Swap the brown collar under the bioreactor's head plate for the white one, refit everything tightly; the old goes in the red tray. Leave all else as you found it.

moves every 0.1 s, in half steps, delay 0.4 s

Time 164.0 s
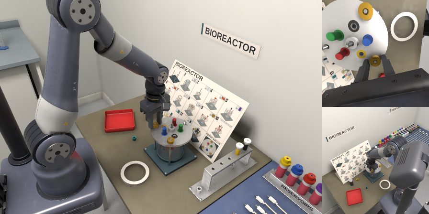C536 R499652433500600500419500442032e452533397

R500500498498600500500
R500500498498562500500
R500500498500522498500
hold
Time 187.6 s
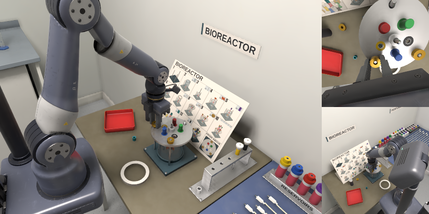C536 R499652434500600500573500431025e452533397

R500492496500478500500
hold
hold
hold
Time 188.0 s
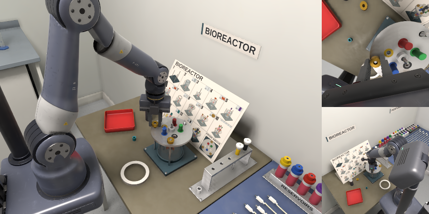C536 R499652433500600500600500499025e452533397

R500478498500508500500
R498462504500520500500
R491472541500536500500
R483494582500548500500
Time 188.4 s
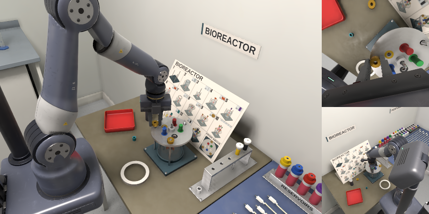C536 R499651433500600500600500509025e451532397

R481518597498552500500
R480536591500552500500
R483554578502552500500
R486566568502552500500
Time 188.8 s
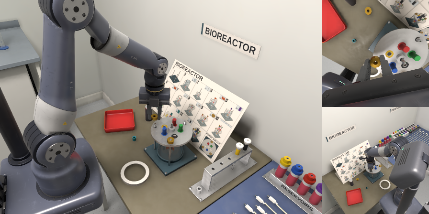C536 R497646442500600500599500485025e450532399

R488578554502554500500
R490588539502554500500
R495594525502552500500
R497596512500548500500
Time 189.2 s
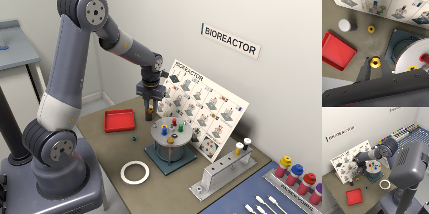C536 R494655459500600499588500453025e454537410

R498584502500530500500
R498568498
R500542498
R500524498
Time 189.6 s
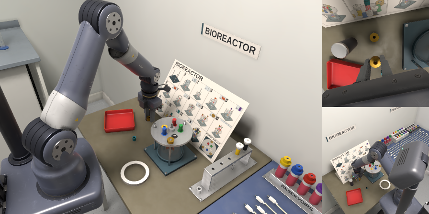C536 R492675467500600500563500422025e461548424

R500510496
hold
hold
R500500496
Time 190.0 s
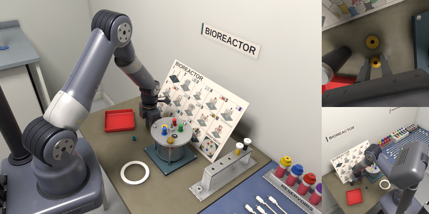C536 R492688468500600500556500417025e466558432

R500500496500500500514
hold
hold
hold
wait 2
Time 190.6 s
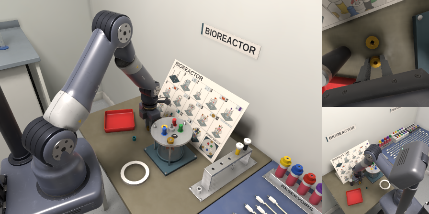C536 R492688468500600500556500417028e466558432

hold
R500466498
R500432498500508500500
R501410494500542498500
R504404485500580498494
R509404473500602500500
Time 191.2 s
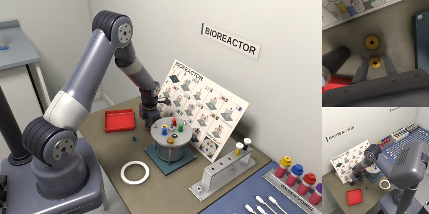C536 R492688467500600500556500417039e465556431

R516408460500610500500
R520416445500612500500
R525428433500610500500
R530440424500610500500
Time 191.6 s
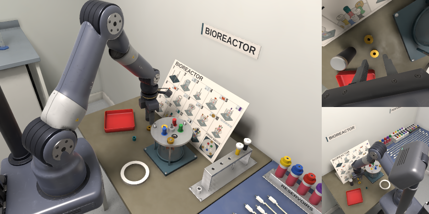C536 R492671466501600500528500404035e460547423

R533448416498612500500
R534458412498612500500
R534470410500608500500
R536478407500610500500
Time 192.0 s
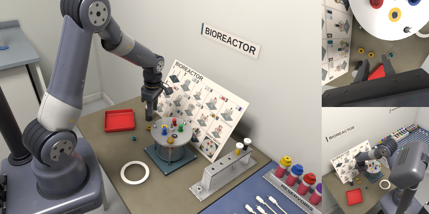C536 R496653455500600500449501414033e454537409

R536486405498610500500
R536496407498610500500
R534508414498606500500
R525520437498590498500
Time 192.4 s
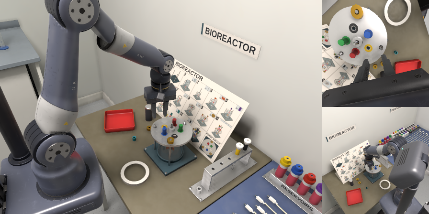C536 R504644436500600501402500481033e451532396

R514530464498568498500
R504522485498536500500
hold
hold
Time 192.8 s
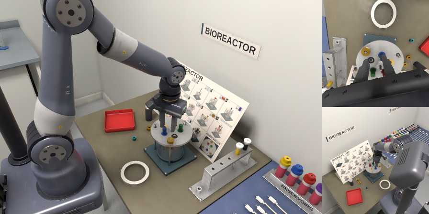C536 R511642416500600501419499559033e452531389

hold
hold
R502506500
R502514500
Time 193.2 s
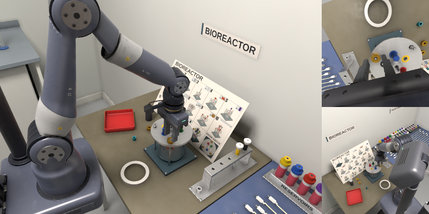C536 R513647412500600500442500581033e455532388

R502516500
R500514498
R498514498
R498512498
R500508500
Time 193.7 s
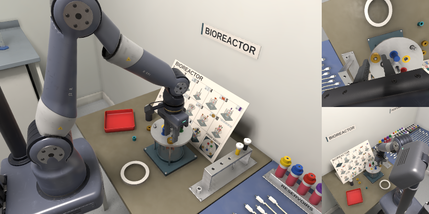C536 R513648412500600500442500581033e456532389

hold
hold
R498498498500500500467
hold
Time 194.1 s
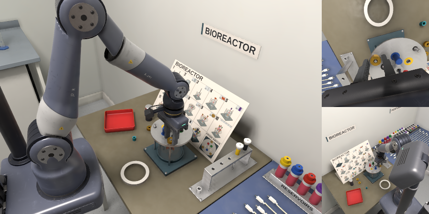C536 R513651412500600500442500581033e458533390

hold
R500500498
hold
hold
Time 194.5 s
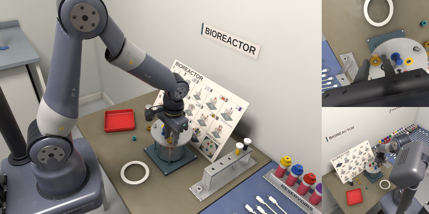C536 R513652412500600500442500581029e458533390

R500500498500456500500
R500500498502410500500
R500500498502392500500
R500500498502392500500
R500500498502392500500
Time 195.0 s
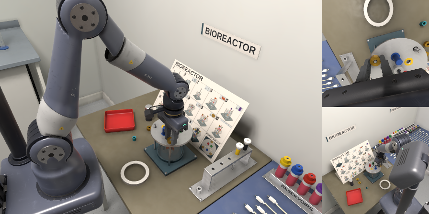C536 R513652412500600500439500579026e458533390

R500500498502390500500
R500500498500392500500
R500500498500390500500
R500500498500390500500
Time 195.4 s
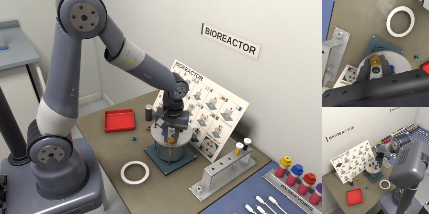C536 R513652412500600500400500501026e458533390

R500500498500392500500
R500500498500392502500
R500500498500392502500
R500500498502394500500
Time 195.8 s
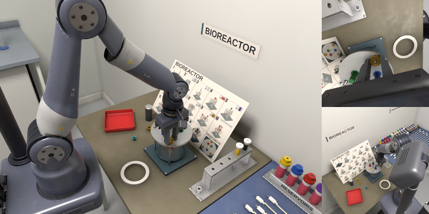C536 R513652412500600500424500435026e458533390

R500502498502390500500
R500502498500392500500
R500502498502392500500
R500502498502392502500
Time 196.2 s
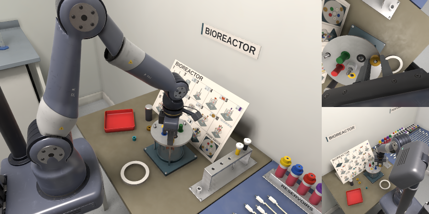C536 R513652412500600500505500400026e458533390

R500502498500392502500
R500502498500392500500
R500502500502390500500
R500502500500390502500
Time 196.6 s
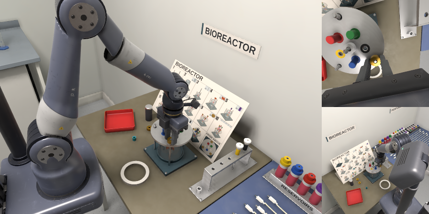C536 R513652412500600500576500435026e458533390

R500502498500392502500
R500502498502390502500
R500502498500400502510
R500502498500436500506
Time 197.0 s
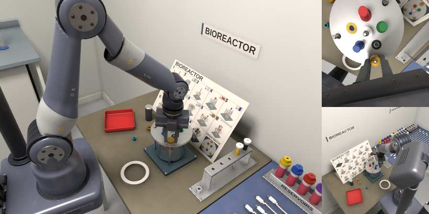C536 R513651412501600500600499501026e458533390

R500500500500476500500
hold
hold
hold
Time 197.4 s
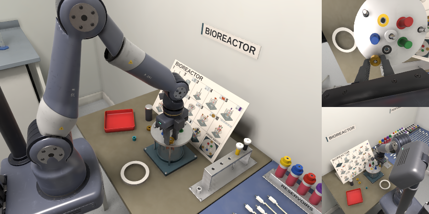C536 R513652412500600500572500569035e458533390

R500500498500546500500
R500500498500592500500
R500500498500608500500
R498500498500608500500
R498500500500608500500
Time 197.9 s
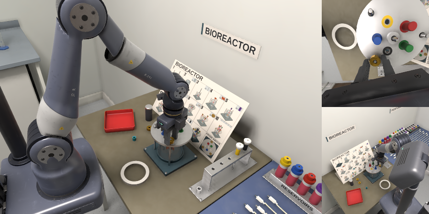C536 R513652412500600500572500570032e458533390

R500498500500608500500
R500498498500610500500
R500500498498608500500
R500500498498608500500
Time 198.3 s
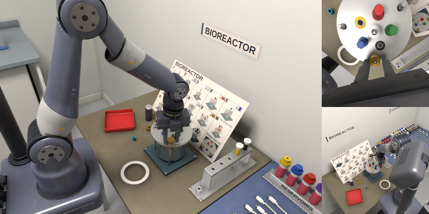C536 R513652412500600500600500497032e458533390

R500500500500608500500
R498498498500608500500
R498498498500608500500
R500500498500610500500
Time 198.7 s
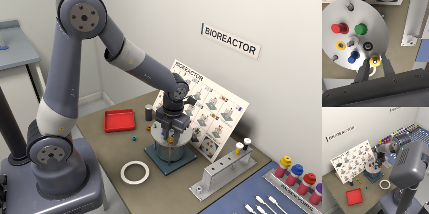C536 R513652412500600500573500432032e458533390

R500500500500608500500
R500500500500610500500
R500498498500608500500
R500498498498610500500
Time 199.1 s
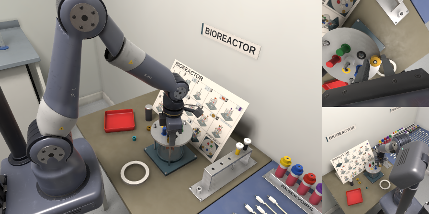C536 R513652412500600500501500400032e458533390

R498500498498608500500
R498500500500608500500
R500500498500608500500
R500498498500608500500
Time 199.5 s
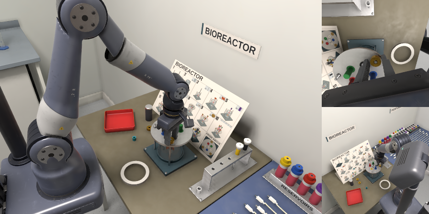C536 R513652412500600500421500439032e458533390

R500500498500608500500
R500500500498608500500
R500500500498602500500
R498498498500564498500
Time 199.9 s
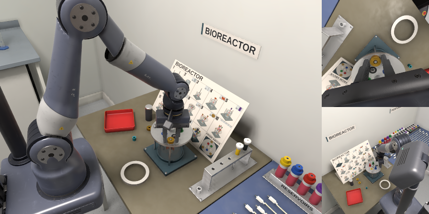C536 R513652412500600500400500505032e458533390

R498498498
R500498498500504500500
R500500500500500500468
hold
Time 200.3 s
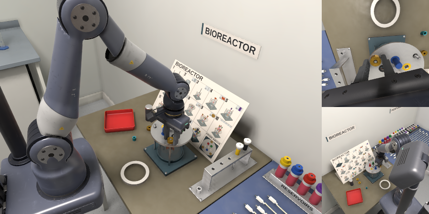C536 R514652412500600500434500575032e459534390

hold
hold
hold
hold
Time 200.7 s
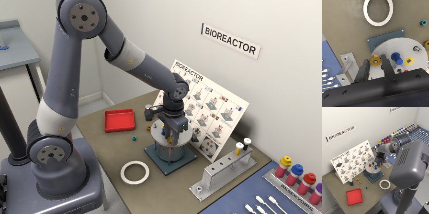C536 R513652412500600500442500581027e458533390

R500500498500454500500
R500500498500410500500
R500500498500392500500
R500500498500392500500
R500500498500390500500
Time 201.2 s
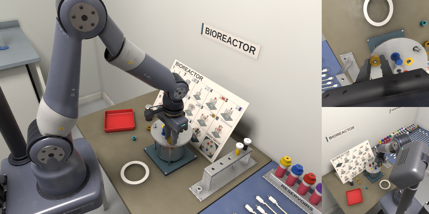C536 R513652412500600500432500573026e458533390

R500500498500390500500
R500500498500392500500
R500500498502390500500
R500500498502390502500
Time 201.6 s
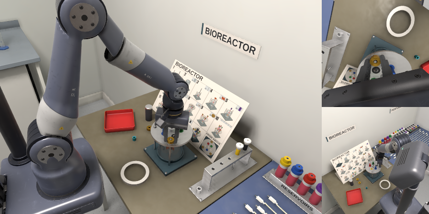C536 R513652412500600500400500500026e458533390

R502500498500392500500
R502500498500392500500
R502500498500390500500
R502500498500392500500
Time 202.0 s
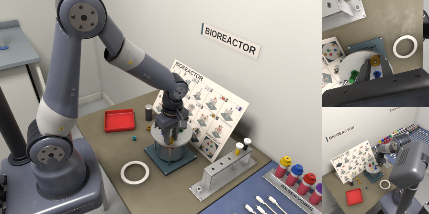C536 R513652412500600500431500427026e458533390

R502500498500392500500
R502500498502390500500
R502500498502392500500
R502500500502392500500
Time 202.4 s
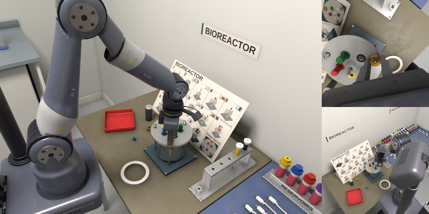C536 R513652412500600500505500400026e458533390

R502500500502390500500
R500500500502392502500
R500500500502390502500
R500500500502392502500
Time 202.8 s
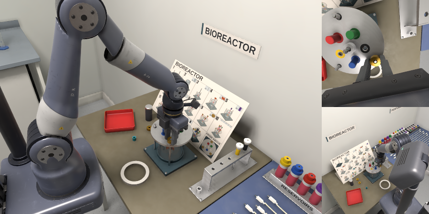C536 R513652412500600500576499436026e458533390

R500502500502392502500
R500502500500392502500
R500502500500398500510
R500502500500436500506
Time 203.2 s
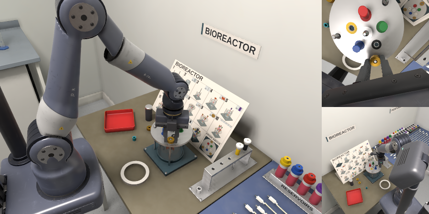C536 R513652412501600500600499501026e458533390

R500502498500478502500
hold
hold
hold
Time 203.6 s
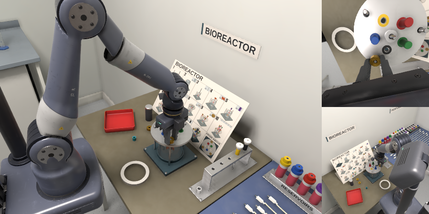C536 R513652412501600500572499569030e458533390

R500498500500546500500
R500498500500590500500
R498500498500608500500
R498500498498610500500
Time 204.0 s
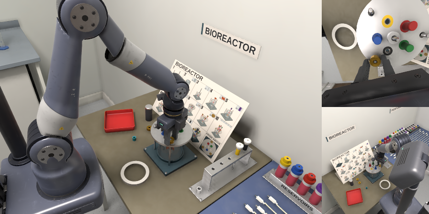C536 R513652412500600500569500572032e458533390

R500498498498610500500
R500498500500608500500
R500500498500608500500
R500500498500608500500
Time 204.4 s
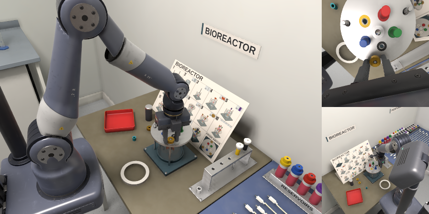C536 R513652412500600500600500506032e458533390

R500500498500610500500
R498500500498608500500
R498500500498608500500
R500498498500608500500
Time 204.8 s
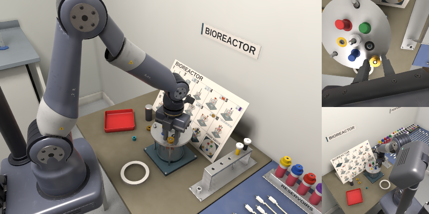C536 R513652412500600500580500440032e458533390

R500498498500610500500
R500500498500610500500
R498500500500608500500
R498498498500608500500
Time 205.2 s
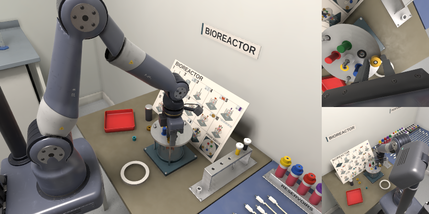C536 R513652412500600500512500401032e458534390

R500498498498608500500
R500500498498608500500
R500500500500608500500
R500500500500610500500
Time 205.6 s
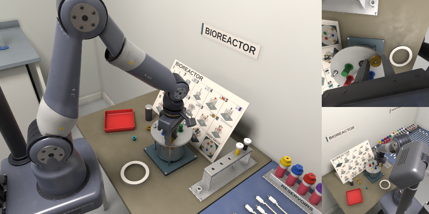C536 R513652412500600500427500431032e458533390

R500498498500608500500
R498498498498608500500
R498500498498608500500
R500500500500602498500
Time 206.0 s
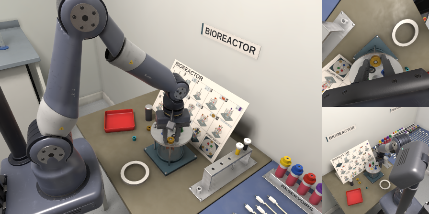C536 R513652412500600500400500506032e458534390

R500500498500564498500
R500498498500524500500
hold
R500500500500500500468
